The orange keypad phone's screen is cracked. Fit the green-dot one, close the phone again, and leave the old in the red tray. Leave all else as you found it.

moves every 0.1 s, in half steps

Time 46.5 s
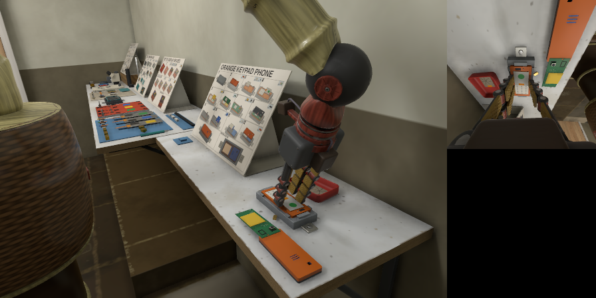C521 R529576377488590542411508456033e465440367

R498498501498500494500
R496498501497500491500
R496498501495500491500
R496500501495500493500
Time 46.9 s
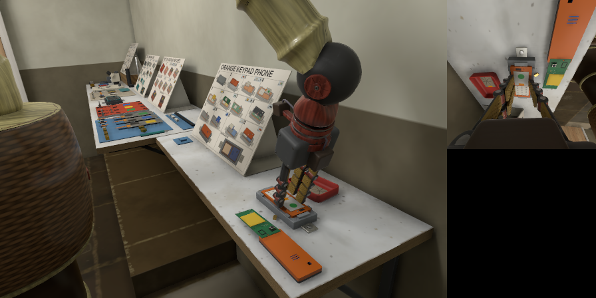C521 R529577377492591540411512456033e463437368

hold
R496500499
hold
R498500501
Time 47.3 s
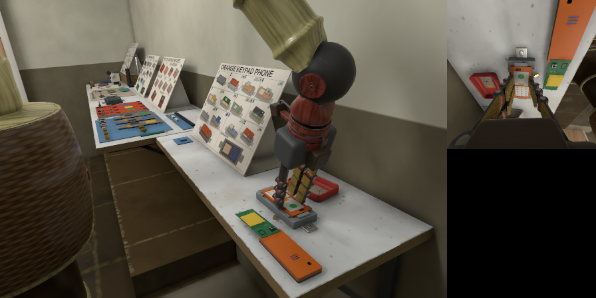C521 R529577377493592539411512455033e463437368

hold
hold
R498496501
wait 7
R498496501500500500510
R498496501500500500506
hold
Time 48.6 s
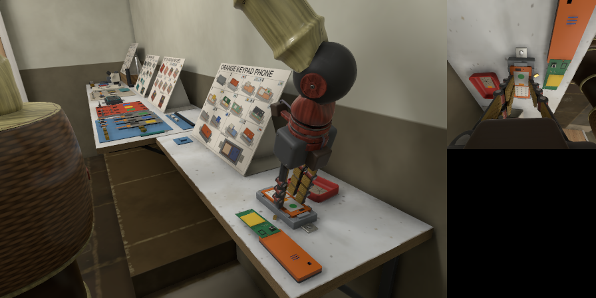C521 R529577377493592539411512455033e463437368

hold
hold
hold
R496496499
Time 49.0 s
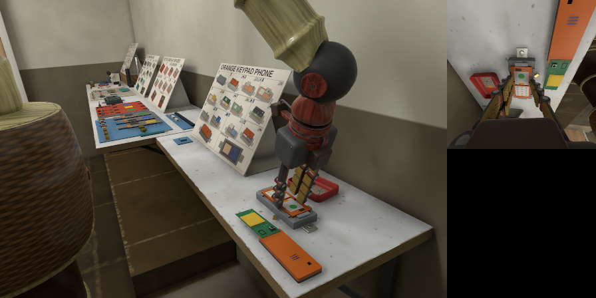C521 R529577377493592539411512455039e463437368

R496490499
R496484499
R491474499499500498500
R480472497
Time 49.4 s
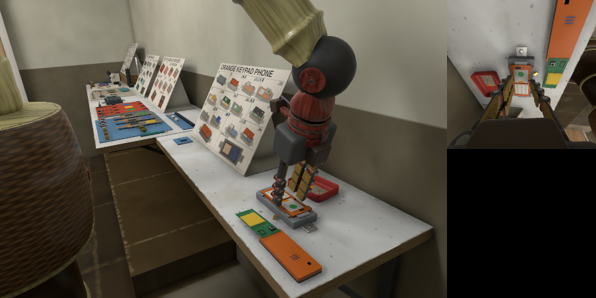C521 R528575377493592539411513455040e462434368

R455478489496500495500
R432488482492500495500
R422492477491502493500
R425496481491502493500
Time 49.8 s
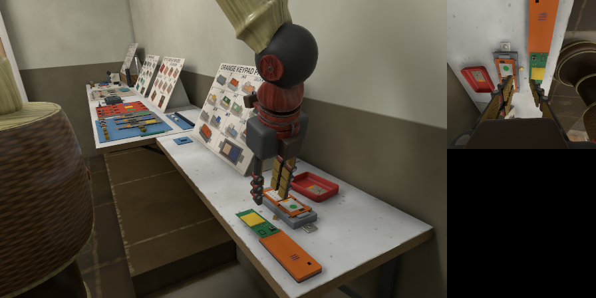C521 R516572374498594535412514455040e454425368

R444502486492500496500
R465506491496500499500
hold
hold
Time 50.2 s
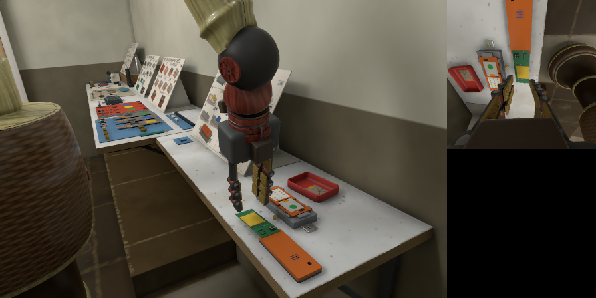C521 R508573372500595532412515456040e450421367

R498496501
hold
hold
R496498501
R496514501499498498500
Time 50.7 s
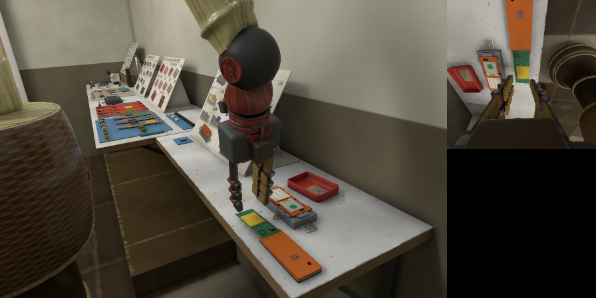C521 R508573372500595531412515455040e450421368

R496530501
R496534499
R497526499
R497512499
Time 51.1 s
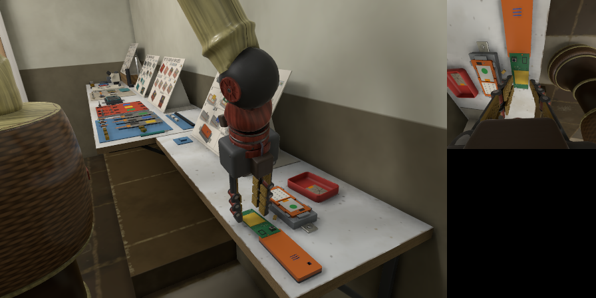C521 R508580372500595531412515454040e453426367

hold
hold
R496496501500500500491
hold
hold
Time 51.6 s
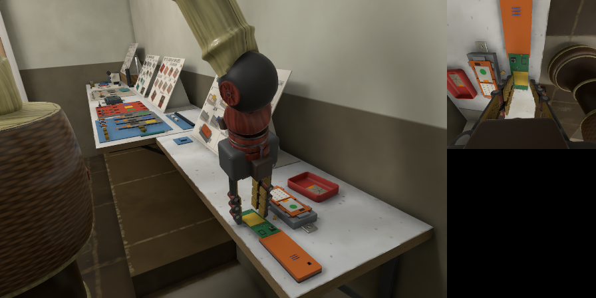C521 R507581372500595531412515454040e453427367

hold
hold
hold
hold
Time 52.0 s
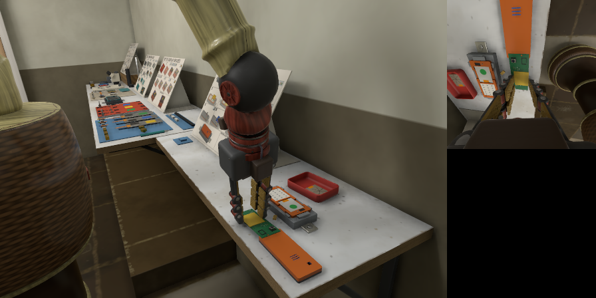C521 R508581372500595531412515454034e453427367

R498490501
R498482501
R498468501
R505460502
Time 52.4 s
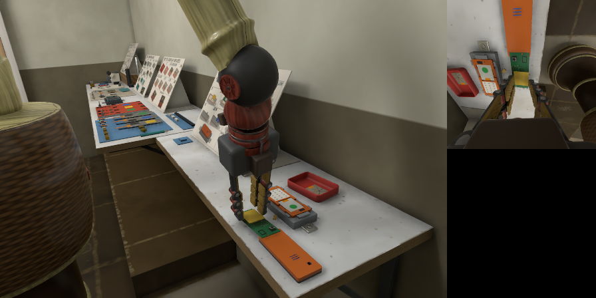C521 R507578372500595531412515455033e452424367

R533460509503500501500
R562470518508500505500
R582484521511500507500
R582494521513500506500
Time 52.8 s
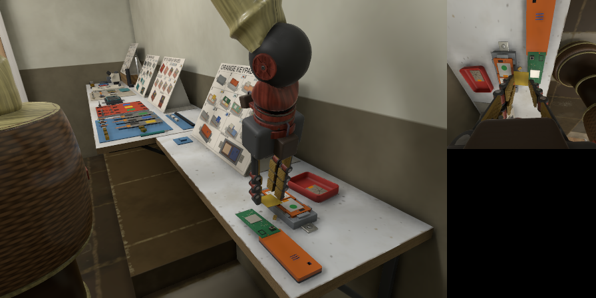C521 R519572375497593535412514455033e456427368

R559506517510500503500
R531512510504500501500
R510508505
hold
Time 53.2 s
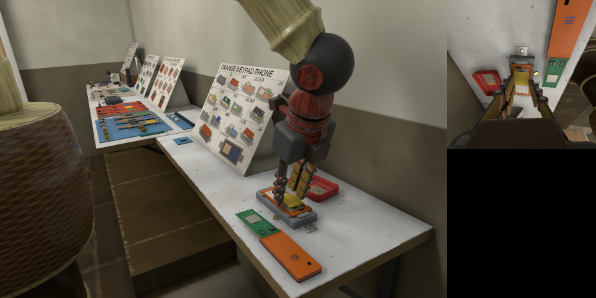C521 R529574377495592539412514455033e461434368

hold
hold
R497498499504498505500
R496500499509496512500
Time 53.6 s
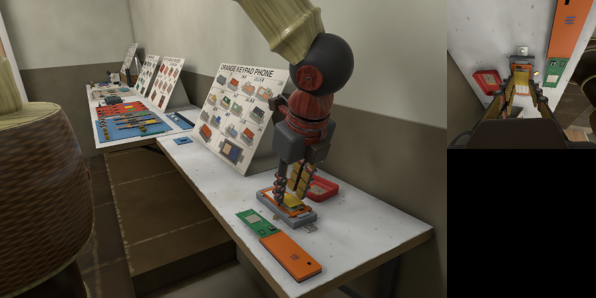C521 R528574377494591540412514455033e462435368

R497504499
R497504499501500504500
R496500501
R496500501
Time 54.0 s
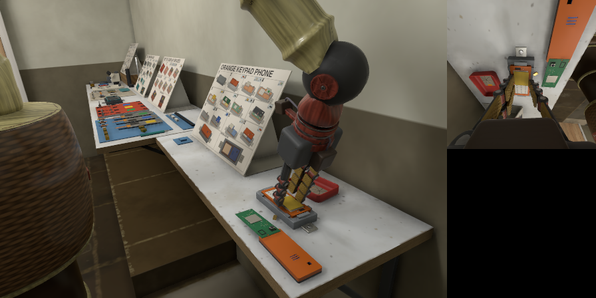C521 R528576377489590542411511455033e464438367

R498500501
R502498499
hold
R500496500
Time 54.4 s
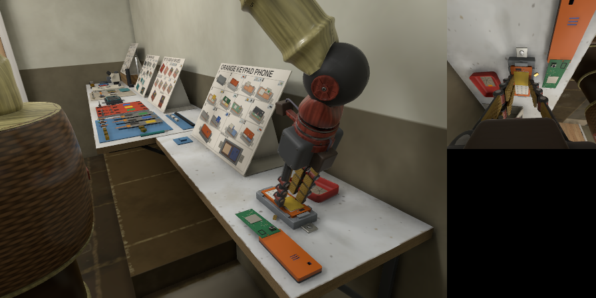C521 R529576377489590542411511455033e464439367

R496498501498500494500
R496500499497500491500
R496498499497500491500
R496498499497500492500
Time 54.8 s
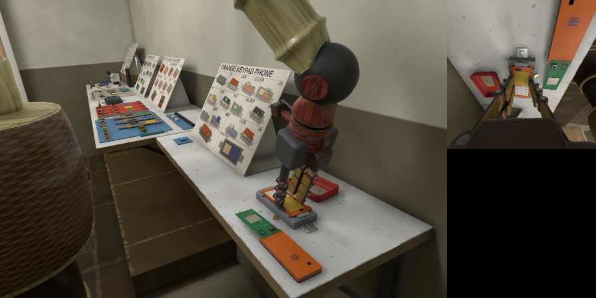C521 R529577377494591541412514454033e463437367

hold
hold
R498498501
hold
hold
R498496501
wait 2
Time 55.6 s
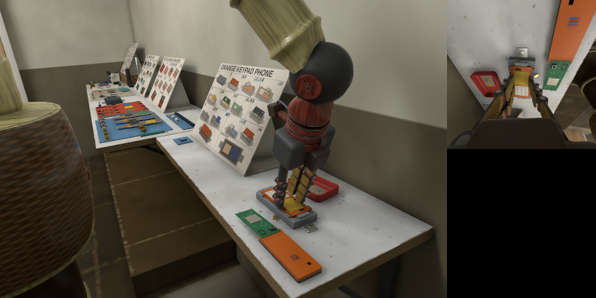C521 R528577377495591540412515454033e462436368

hold
R498496501500500500507
hold
hold
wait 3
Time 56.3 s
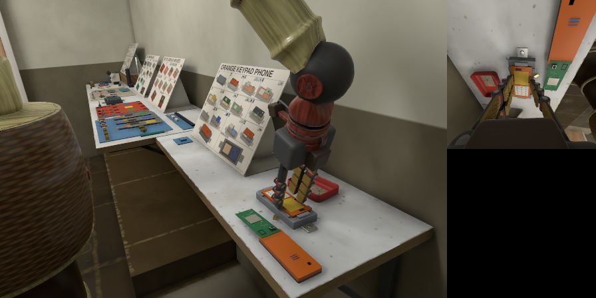C521 R529577377495591540412515454040e462436368

R496494499
R496488499
R495482498500500500510
R492474496497500499500
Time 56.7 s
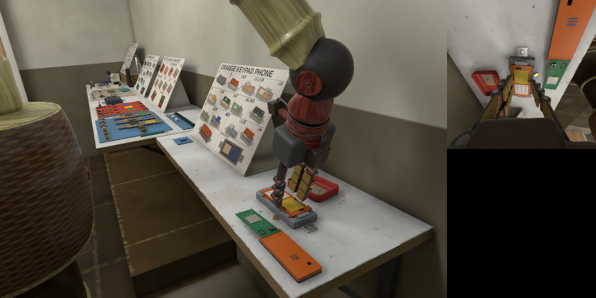C521 R528575377495591540412515454043e462435368

R481474488496502499500
R461482474493502498500
R443492461489502500500
R437496455487502498500
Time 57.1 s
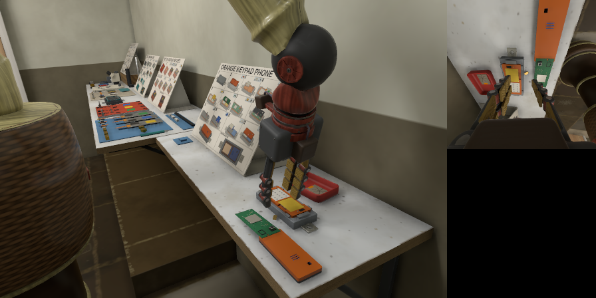C521 R521572372496593536412514455050e457428367

R443498461489502500500
R457502471492502501500
R475504484494502500500
R487500494
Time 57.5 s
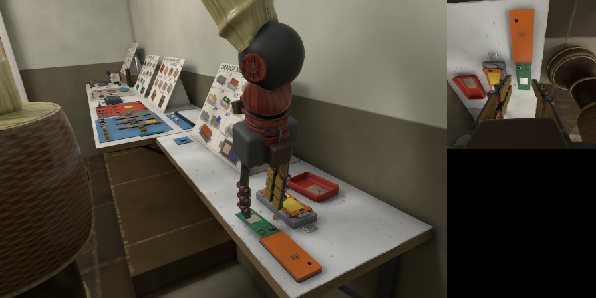C521 R512573365497595530411511456050e452424365

hold
hold
hold
R498514501500498500500
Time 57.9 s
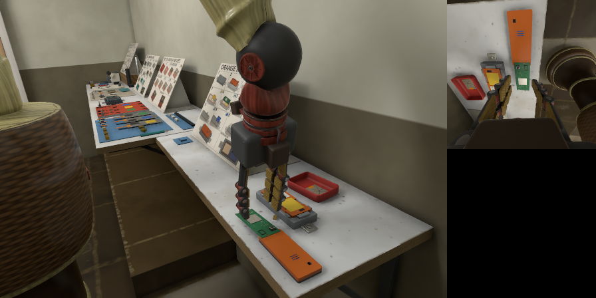C521 R512573365497596529411511456050e452424365

R498530501
R498536501
R498528501
R496514501
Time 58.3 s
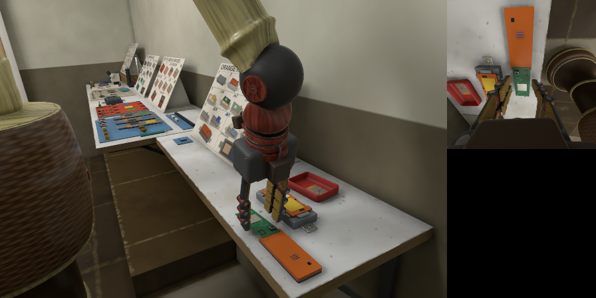C521 R512580365497596529411511455050e455429364

R496502499
hold
R498496501500500500484
hold
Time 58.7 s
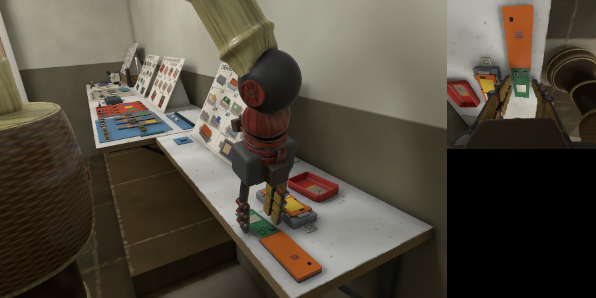C521 R512581365497596529411511455050e455429364

hold
hold
R497496499
hold
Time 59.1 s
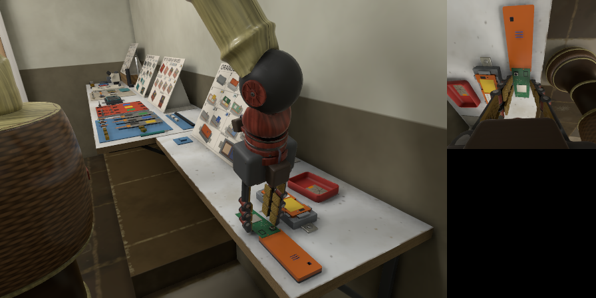C521 R512581365497596529411511455041e455429364

hold
hold
R498496501500500500490
R498490501
R498482501
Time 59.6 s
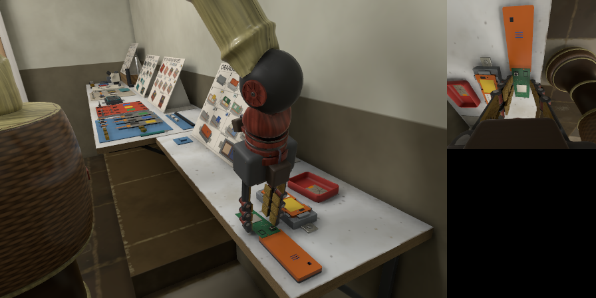C521 R512580365497596529411511455040e455429364

R498470501
R502464506
R525464521505500502500
R548470538508500505500
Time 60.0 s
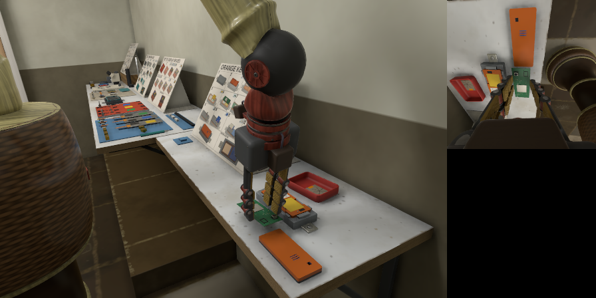C521 R514574367496595530411511455040e454426365

R565482549511500507500
R565494549512500504500
R547504536510500503500
R525508521506502500500
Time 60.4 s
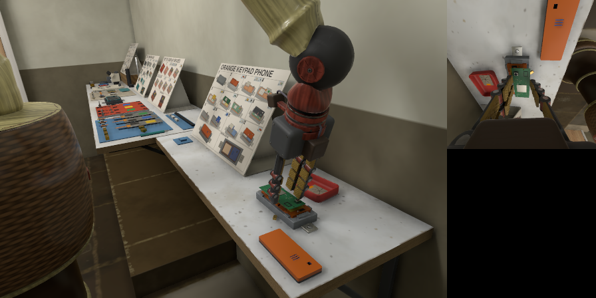C521 R527573376491593537411510455040e461433369

R508506510504502499500
hold
hold
R498498501
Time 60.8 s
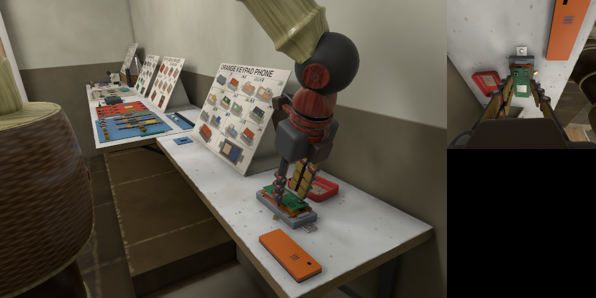C521 R529574377492592538411511456040e462435369

R498502501
R498504501
R497504499
R496502499
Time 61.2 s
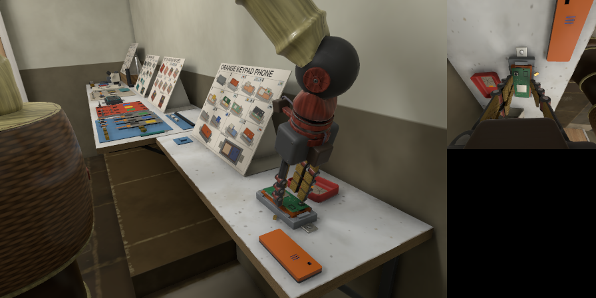C521 R529576377492592538411511456040e463436369

R496502501
hold
R498500501
hold
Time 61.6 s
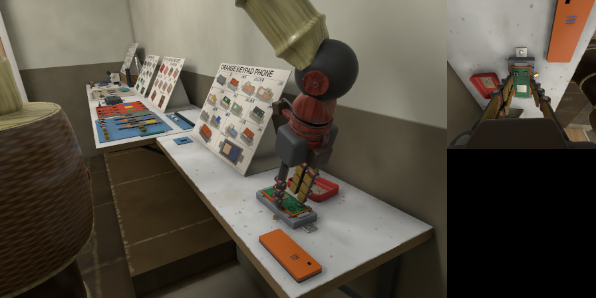C521 R529577377492592538411511456040e463437369

hold
R498496501500500500510
R498496501500500500506
hold
hold
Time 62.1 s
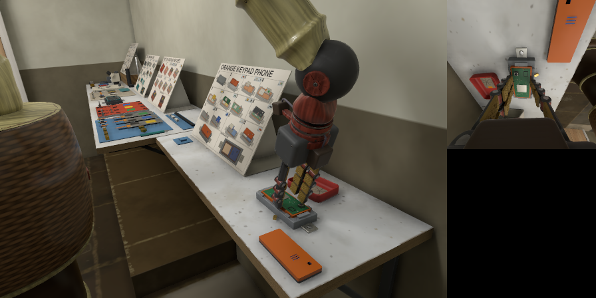C521 R529577377492592538411511456044e463437369

hold
R496488499
R496480499499500498500
R492476496495500498500
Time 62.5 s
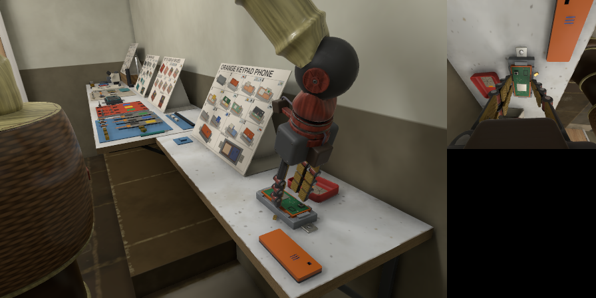C521 R529575377492592538411511456046e462435369

R489478493489500498500
R482486492480502497500
R477494489473502495500
R475498484468502495500
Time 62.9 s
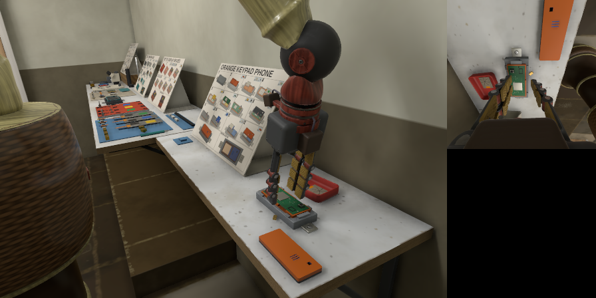C521 R526573375495597526411507456046e459428373

R475498484466502493500
R475500484466502495500
R478498487471502496500
R487496492482500496500
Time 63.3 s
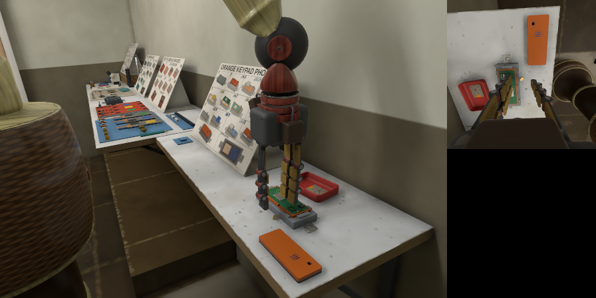C521 R521573372500600503410501456046e455423379

hold
R497498499
R497498499
R494496500
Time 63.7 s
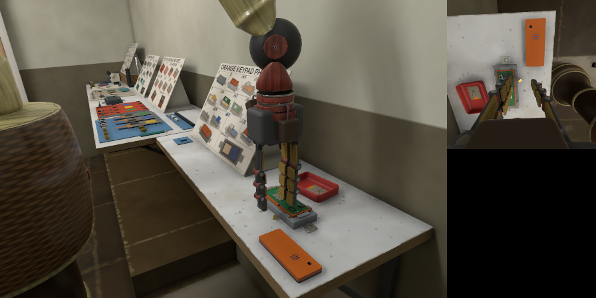C521 R521574371500600500410500456046e455422380

R480496503
R463500505
R460516506
R465532504
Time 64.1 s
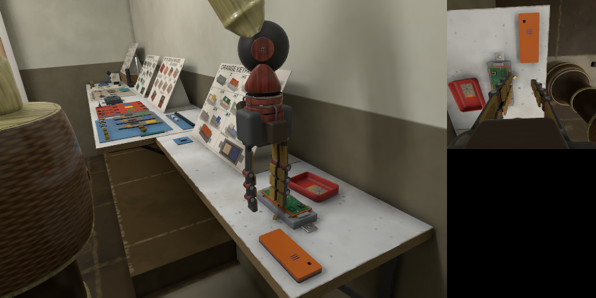C521 R515575372501600500410501456046e453420381

R478536504
R494524502
R501514502
R496510499
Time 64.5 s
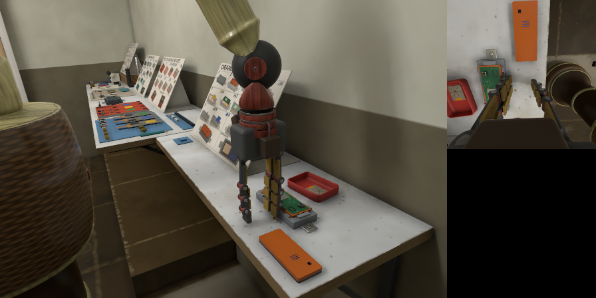C521 R513581373500600500410500456046e455424381

R490506497
R487500494
R483500494
R478500493
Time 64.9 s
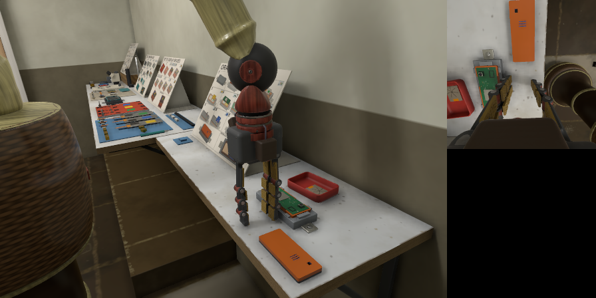C521 R511582372501600500410501456047e455424380

R478500493
R480500492
R480500492
R481500494
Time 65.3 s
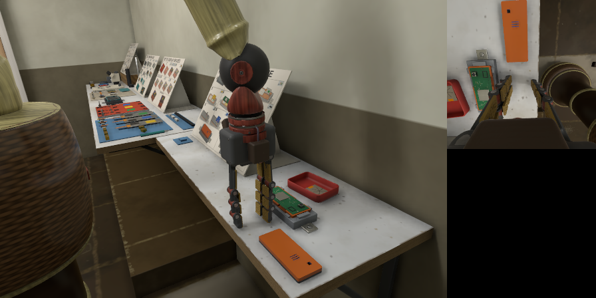C521 R508582370501600500410501456046e453423379

R486500497
hold
hold
hold
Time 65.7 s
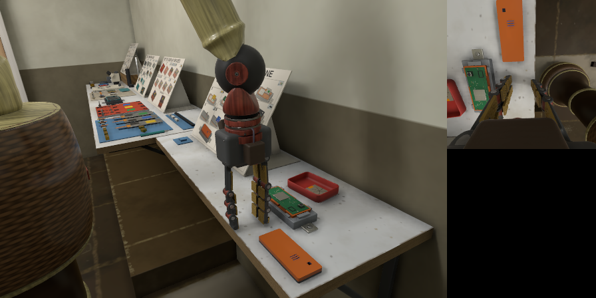C521 R506582370501600500410501456046e453423378

R500494500
R500488500
R502482499500496500500
R503478501500488500482
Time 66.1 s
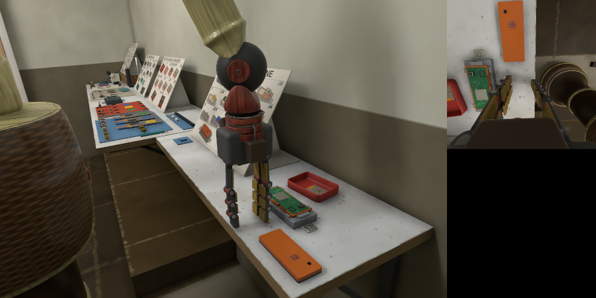C521 R507581370500600500411500455046e452422379

R505482502500478500500
R507490502500470500500
R509496501500466500500
R511496500500464500500
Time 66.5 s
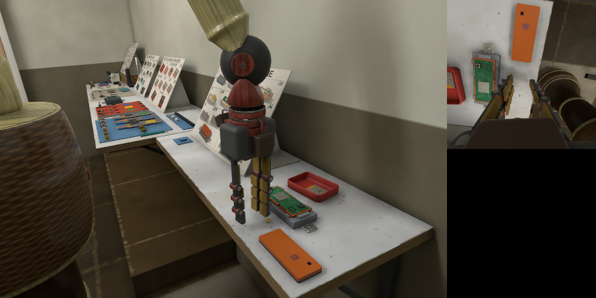C521 R509579370500600500422500438035e452421379

R510496503500464500500
R508496504500466500500
R507498502500466500500
R509496501499466498500
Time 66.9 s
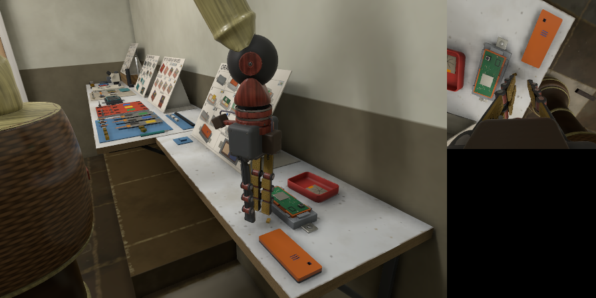C521 R511579370500600500440500420028e453422379

R511496500499466498500
R510496503500468500500
R505498502500480500500
R500498500500492500500
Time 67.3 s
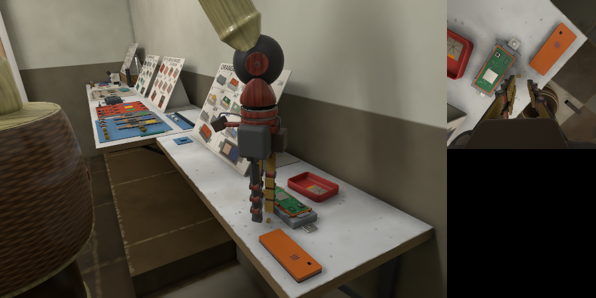C521 R513579371500600500459500409028e454423379

hold
hold
R505498502499492498490
R510500505499486498500
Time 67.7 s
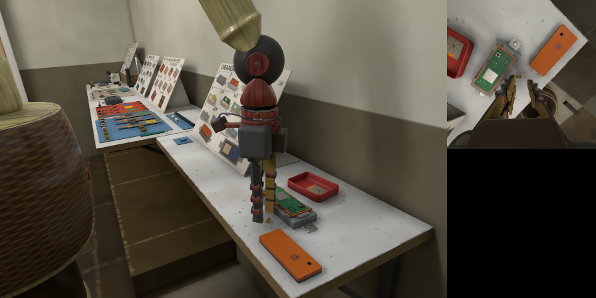C521 R514579371500600500462500408028e455423379

R508502504500490500500
R503506501
R499510498
R499514498
